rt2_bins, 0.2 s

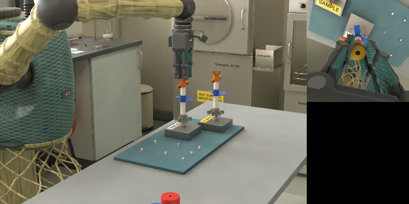R 688 14 243, 0 0 -100, 3 -100 0, 24. Camera 1335 -1635 627, -41 87 -27, 91 42 -1

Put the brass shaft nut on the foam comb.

0 128 128 129 130 127 46 255
